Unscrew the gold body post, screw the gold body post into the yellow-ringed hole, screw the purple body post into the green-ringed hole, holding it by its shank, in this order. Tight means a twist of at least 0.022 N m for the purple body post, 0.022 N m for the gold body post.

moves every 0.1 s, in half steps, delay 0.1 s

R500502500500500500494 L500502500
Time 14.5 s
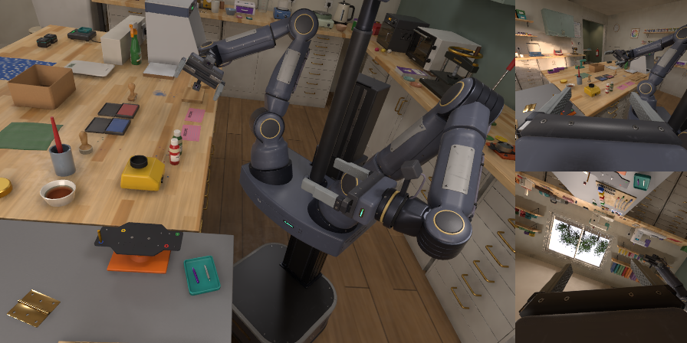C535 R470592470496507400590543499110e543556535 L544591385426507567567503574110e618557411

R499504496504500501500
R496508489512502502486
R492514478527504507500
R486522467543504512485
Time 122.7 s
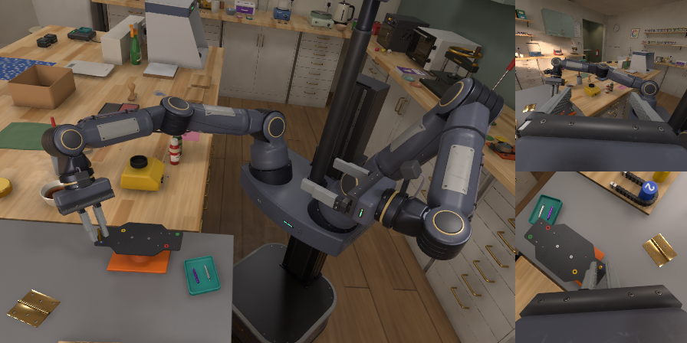C535 R429656384535587464427500431015e455615468 L543591385426507566567503574110e618557411

hold
hold
R500500500500520500500
R500500500500542500500e472484566
R498500502500568502500
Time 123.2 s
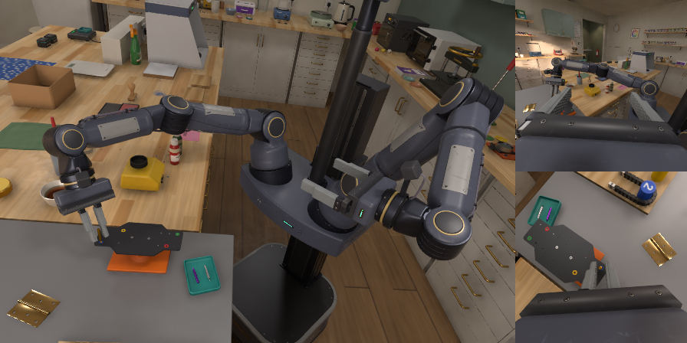C535 R429656384532587462424500435015e453614471 L544591384426507566567503574110e618557411

R498500500500586502500
R500500502498594500500
R500500502498594500500
R497500504500594500500
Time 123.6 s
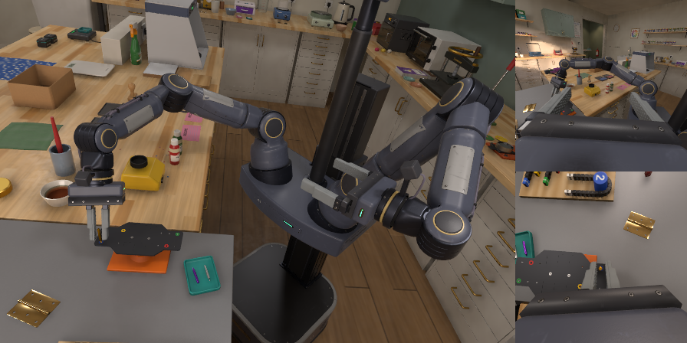C535 R429656384505587451401499489015e451603487 L544591385426507567567503574110e618557411

R497500504498594498500e547430478
R497500504498596498500
R499500504500594500500
R500498502500594500500e553476430
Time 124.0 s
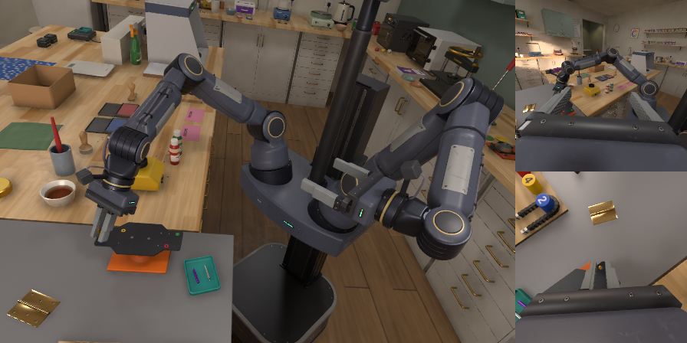C535 R428657384472587459417500556015e461588483 L544591385426507567567503574110e618557411

R499500504500594500500
R499502504500596500500
R501500504500598500500
R501500504500596500500e537552411
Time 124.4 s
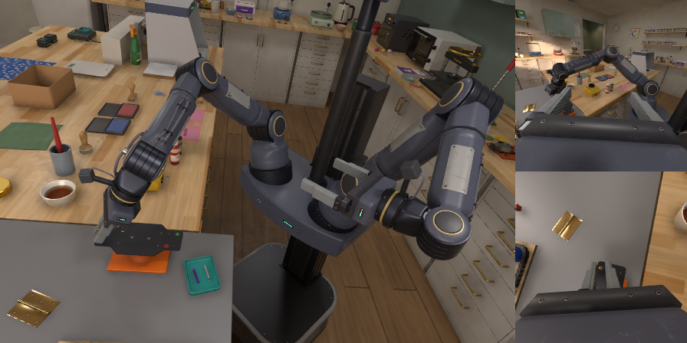C535 R427656385452587487473500596015e472586467 L544591385426507566567503574110e618557411

R503502505500590500500
R503502505500574500500
R502502502500552502485
R501502504500528502500
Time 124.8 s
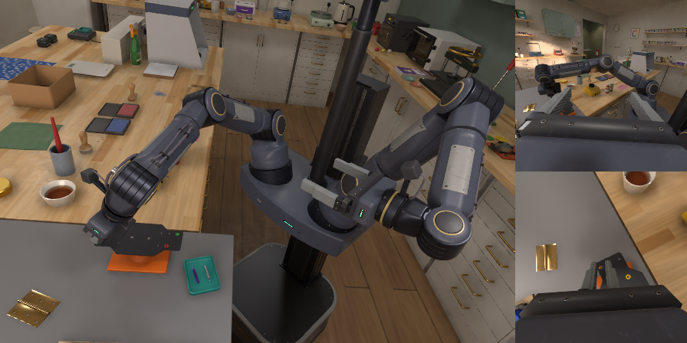C535 R428656385454587519538500593015e479599448 L544591384426507566567503574110e618557411

hold
R500498502
hold
hold
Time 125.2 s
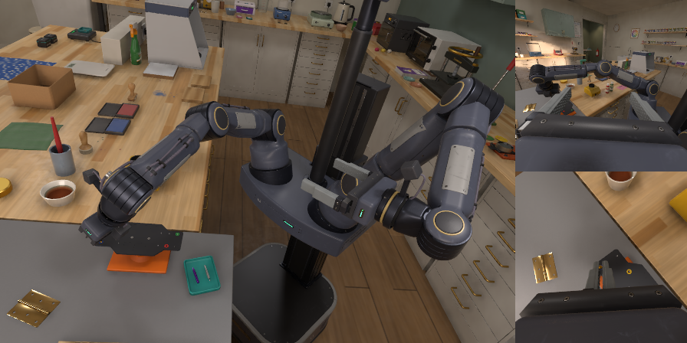C535 R428657385456587524549500587005e481604444 L544591385426507566567503574110e618557411

R500498502500496500500
R500498500500480500500
R498498500500460500500
R498498500500434500500
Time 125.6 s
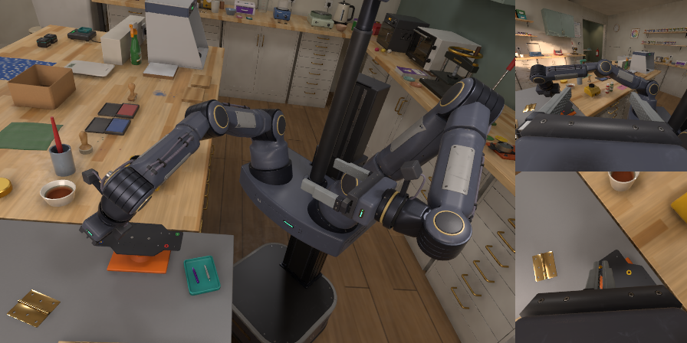C535 R428657385455587522544500590004e480602446 L544591384426507566567503574110e618557411

R498500498498416500500e462430587
R498500498498406500500
R500500498500406500500
R500500498500408502500
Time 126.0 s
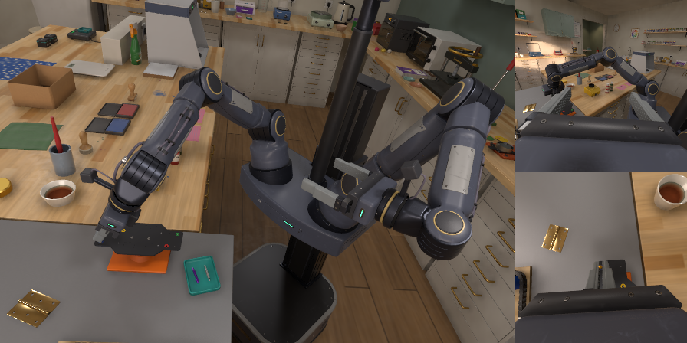C535 R428657385451587493486500599004e473587463 L544591385426507567567503574110e618557411

R502500498500404502500e451498580
R502500498502404500500
R502500498502406500500
R502500498500406502500
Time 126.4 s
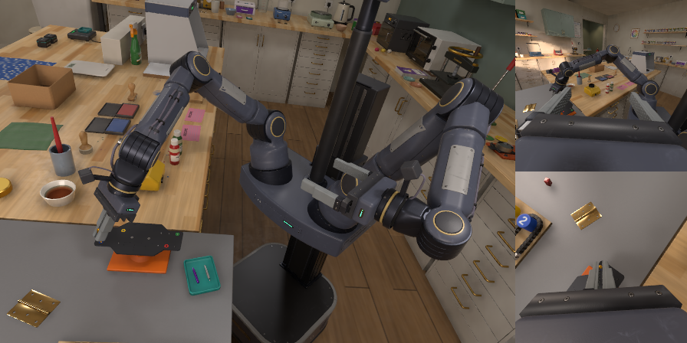C535 R428657384467587463425500567005e463586480 L544591385426507566567503574110e618557411

R504500499500408502500e445570535
R504498499500404500500
R504498499500404500500
R504498499498406502500
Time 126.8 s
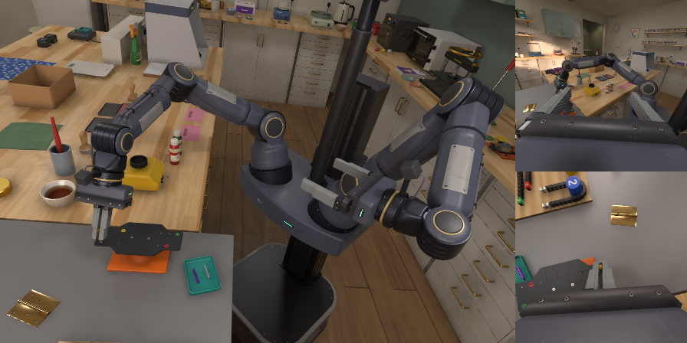C535 R428656384499587451400500502005e452600488 L543591385426507566567503574110e618557411

R504498501496408501500
R504498501496426499500
R504500501498446500510
R502500500498472502500
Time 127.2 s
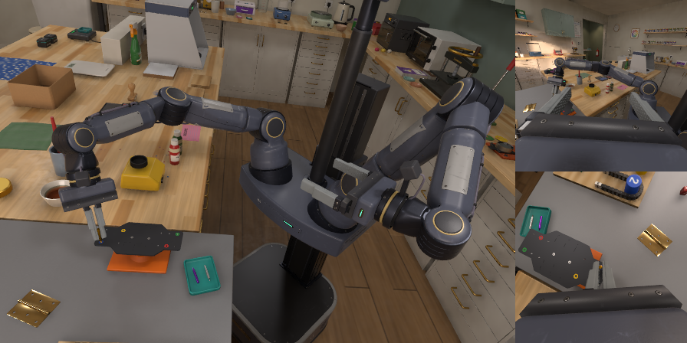C535 R429656384530587460419501441005e452613475 L543591385426507566567503574110e618557411

R502500500
hold
R502500500500500500500
hold
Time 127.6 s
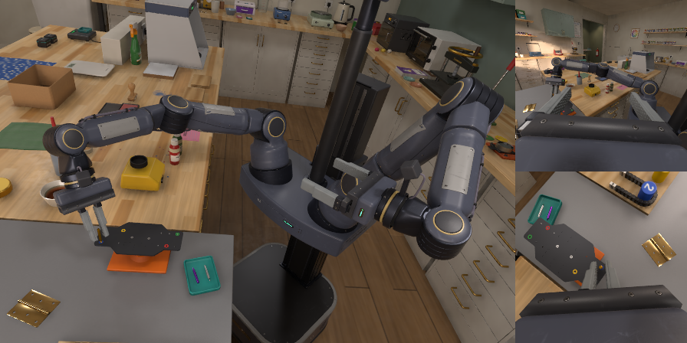C535 R429656384534587463427499432015e454615469 L544591385426507566567503574110e618557411

hold
hold
R500502500500520500500
R500502500500542500500
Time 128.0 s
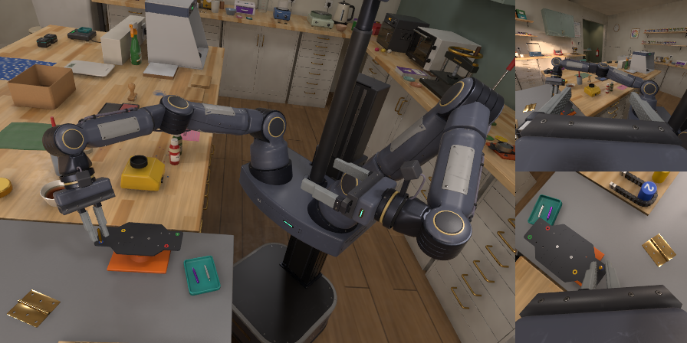C535 R429656384534587463427500432015e454615469 L544591385426507566567503574110e618557411

R497500504500564500500e475468581
R498498502500582500500
R500498502498588500500
R500500502498594500500
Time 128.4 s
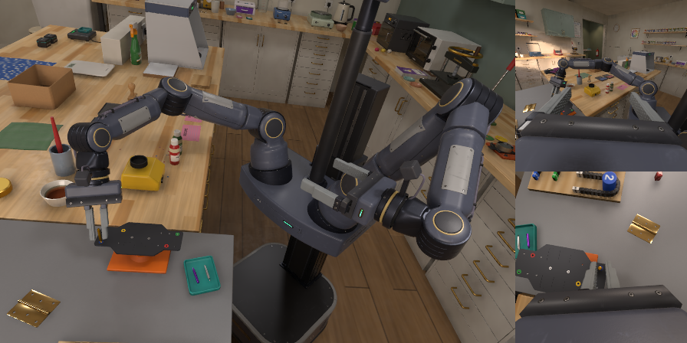C535 R428656384510587452402499478015e450608484 L543591385426507567567503574110e618557411

R500502502498596498500e536424505
R500500502500592498500
R498500502500592500500
R500498502500594500500e555454443
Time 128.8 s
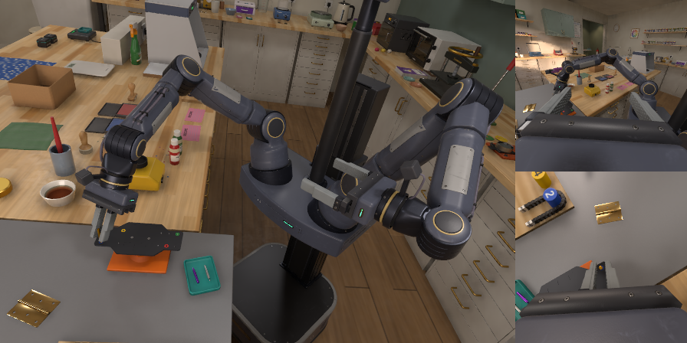C535 R428656384477587456411500546015e458591486 L544591385426507567567503574110e618557411

R499500504498596500500
R497502506500596500500
R499500504500596500500
R502500502500596500500
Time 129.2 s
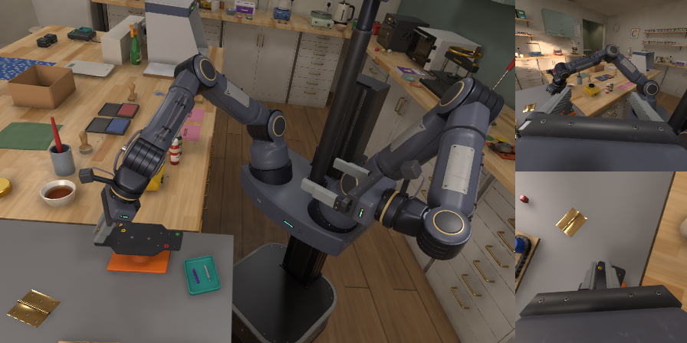C535 R427656385454587482463500593015e469585472 L544591385426507566567503574110e618557411

R501500504500594500500e536552413
R501502504500592500500
R503502505500578500500
R504502503500554500485
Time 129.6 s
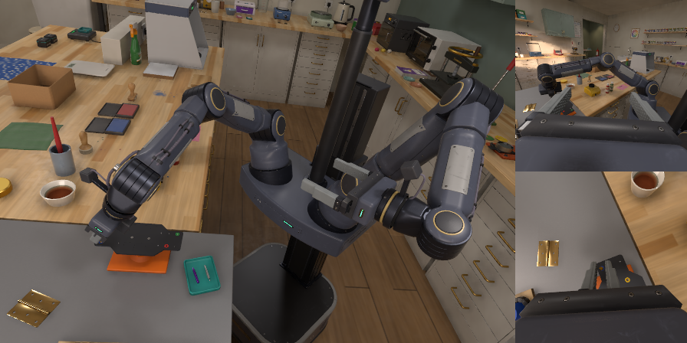C535 R427656385452587512524500597015e478595452 L544591385426507566567503574110e618557411

R501502504500532502500
hold
hold
hold
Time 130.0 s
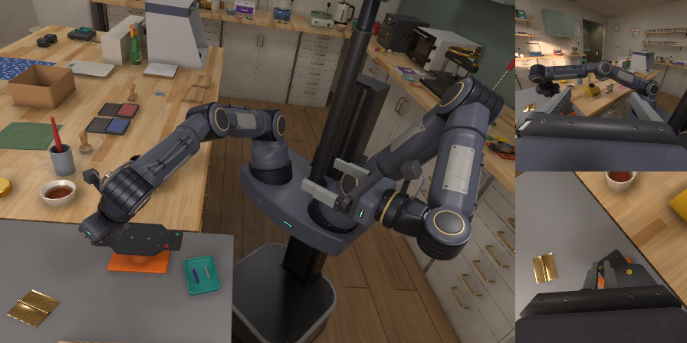C535 R428656385456586525549500587011e481604444 L544591384426507566567503574110e618557411

hold
R500500500500498500500
R500500500500482500500
R500500500500460500500
R498500500498436500500
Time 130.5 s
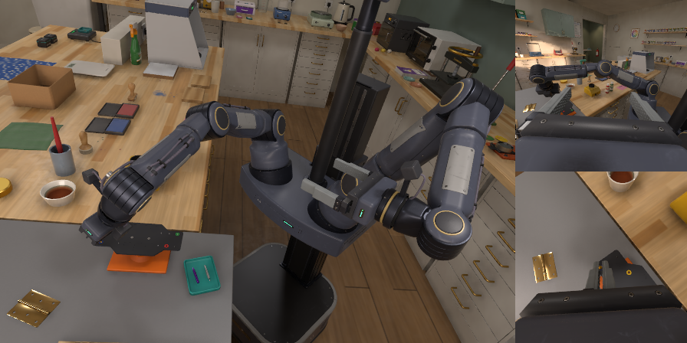C535 R428656385455586523545500590005e481602446 L544591384426507566567503574110e618557411

R498500498500418500500e462430585
R500500498500408500500
R500500498500406498500
R502500498500406498500
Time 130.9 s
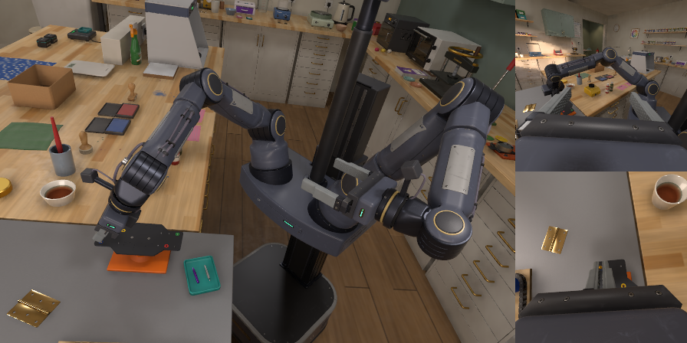C535 R427656385449586499498500600005e474587463 L544591385426507567567503574110e618557411

R502500498500404500500
R502500498500408502500e448516572
R504500499502408500500
R504500499502408500500
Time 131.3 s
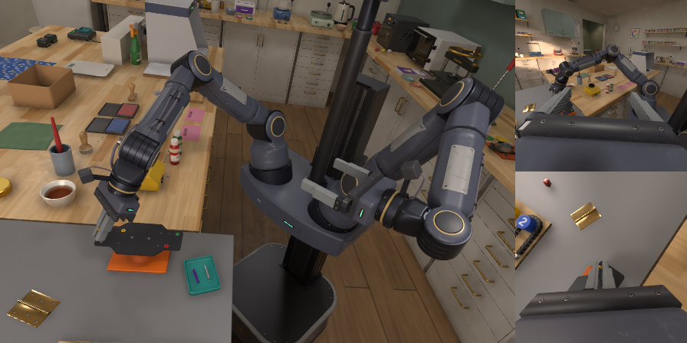C535 R428656384464587466432500574005e463586480 L544591385426507566567503574110e618557411

R504500499500406502500
R504500499500406502500e452580516
R504500501500408502500
R504500501498406502500
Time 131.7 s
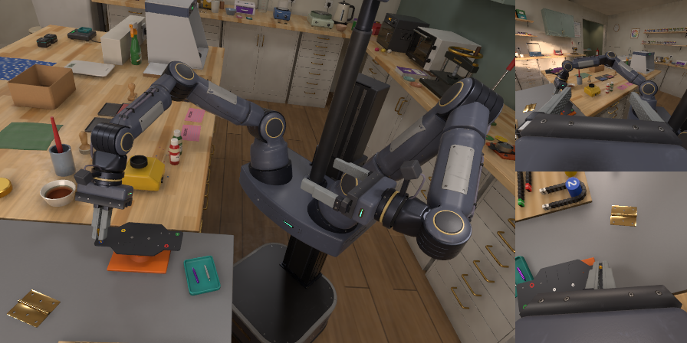C535 R428656384499587451400500504005e452599488 L543591385426507566567503574110e618557411

R504500501498408502500
R504504501500422500500
R500504500500444502500
R502502502500470502500
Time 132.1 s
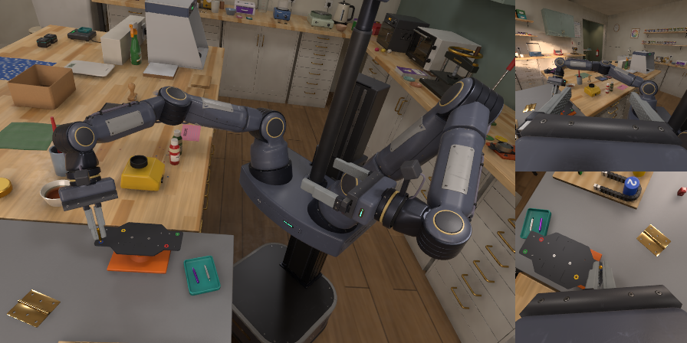C535 R429656384530586459418501442005e452613475 L543591385426507566567503574110e618557411

R502504502502490502500
R502502502502498502500
hold
hold
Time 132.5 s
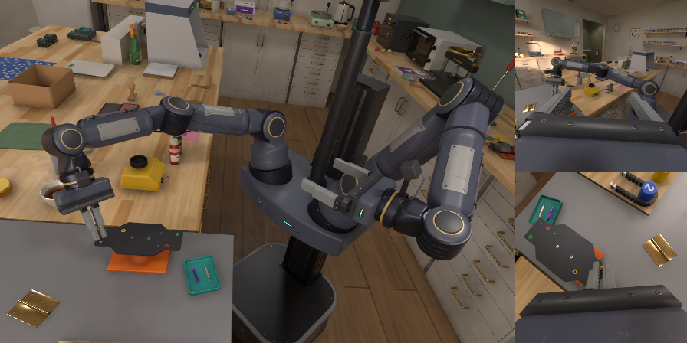C535 R429656384535586464427500431005e455615468 L544591385426507566567503574110e618557411

hold
R502496500
hold
hold
hold
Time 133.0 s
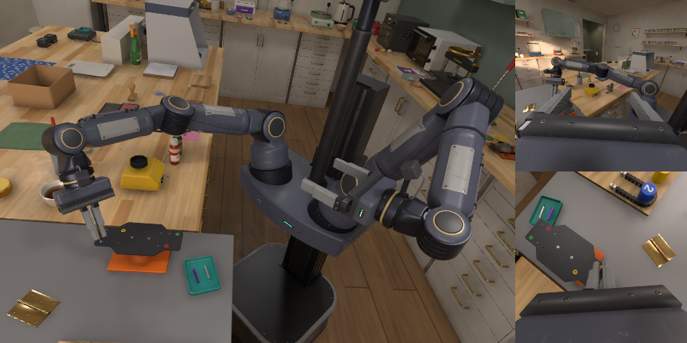C535 R429655384534587464427500431005e455615468 L544591385426507566567503574110e618557411

R502496502
R501490504
R508486510500498500500
R517484517500496500500
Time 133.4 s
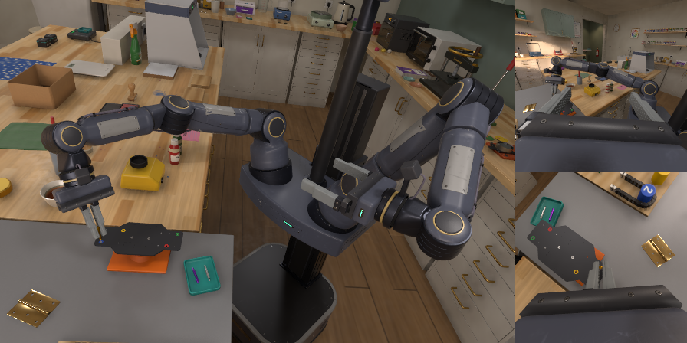C535 R429654384534587464427500431005e455614468 L544591385426507566567503574110e618557411

R528488534500494500500
R538494546500492500500
R537500543500490500500e478488563
R531506532500492500500
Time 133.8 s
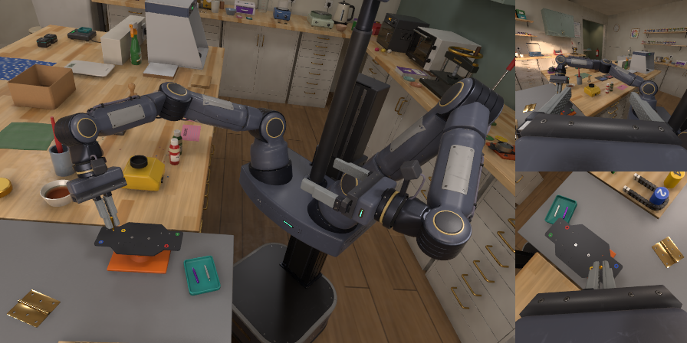C535 R436652392536587466431500428005e451610479 L544591385426507567567503574110e618557411

R517510517
R506508509
R502504502500498498500
hold
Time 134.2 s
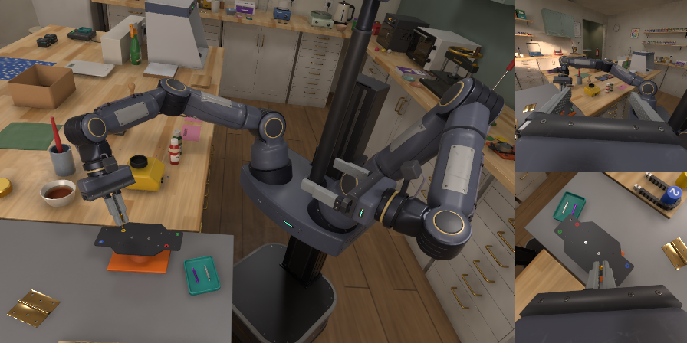C535 R439653395537587467433500426005e449609486 L544591385426507566567503574110e618557411

hold
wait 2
R502506502
R502510502498500500500
R502510502
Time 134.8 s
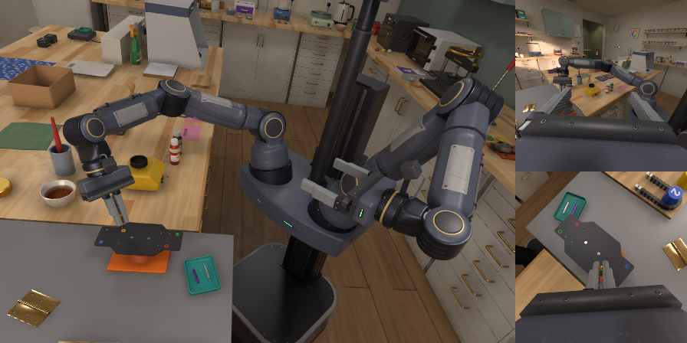C535 R439654395537587467433500426005e449610485 L544591385426507566567503574110e618557411

R502508500
hold
R500502502
hold
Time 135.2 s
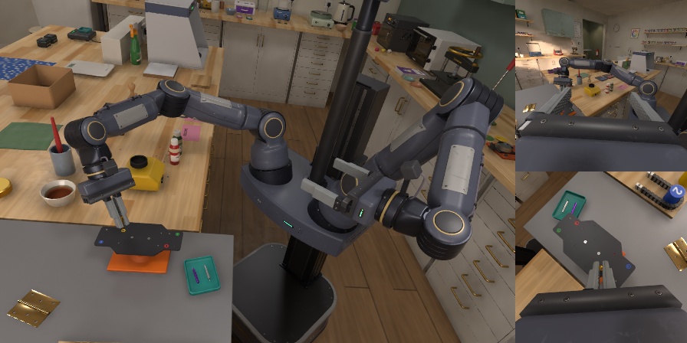C535 R439655395538586466433500426005e448610486 L544591385426507566567503574110e618557411

hold
R502504502
R502506502
R502506502
R502506500
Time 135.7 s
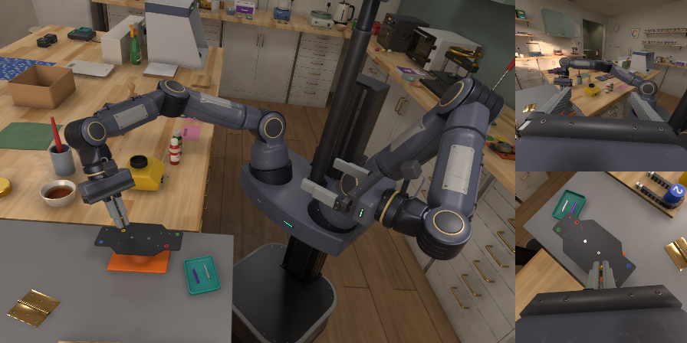C535 R439656395538586466433500426005e448611486 L544591385426507566567503574110e618557411

hold
R502504500500502500500
R502504500500512500500
R502504500500524500500
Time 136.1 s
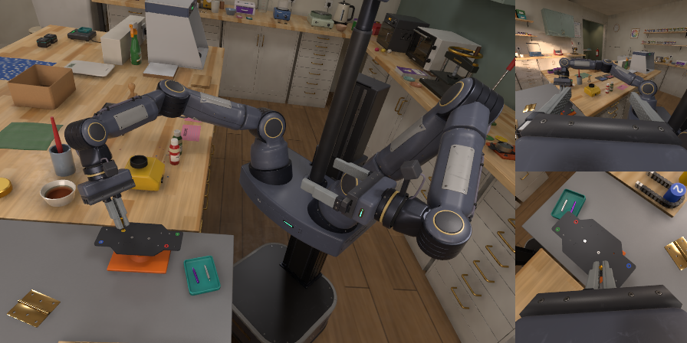C535 R439656395537586466433500426005e448611486 L544591385426507566567503574110e618557411

R500504500500538500500
R500504500500550500500
R500504500500554500500e504468543
R500504502500554500500
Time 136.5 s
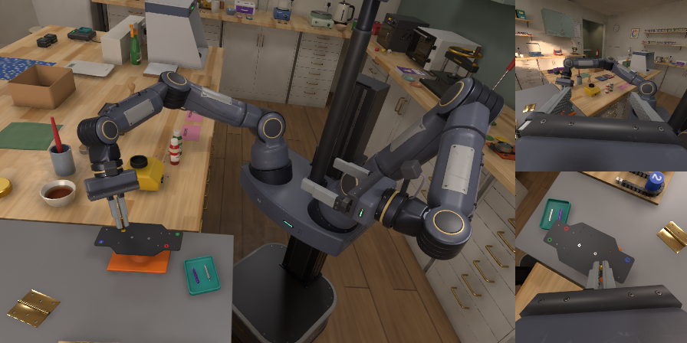C535 R439656395526586457415500447005e448606494 L544591385426507567567503574110e618557411

R500504502500556498500
R500504502500554498500
R500504502502554500500
R500504502502554498500
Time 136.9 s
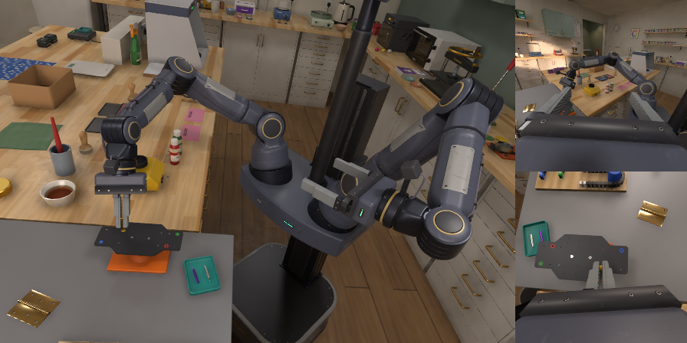C535 R438656395507586449401500486005e451596500 L544591385426507566567503574110e618557411

R500504502502544498500
R500504502502530500500e516476491
R502504502500516500500
hold
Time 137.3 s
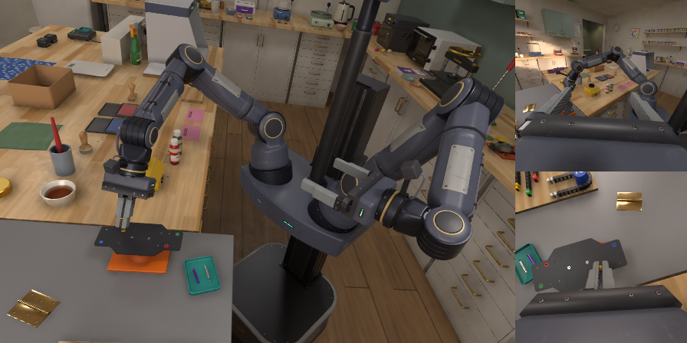C535 R438656394490586450402499519005e457587499 L544591385426507567567503574110e618557411

hold
R502500502
R502496502
hold
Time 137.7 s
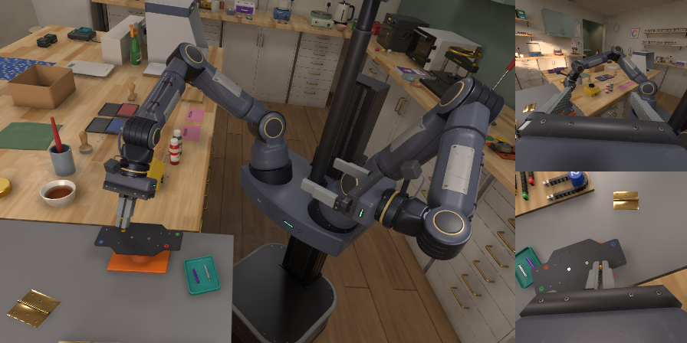C535 R438656395489586450402500521004e457586499 L544591385426507566567503574110e618557411

hold
R502494500500500500510
hold
hold
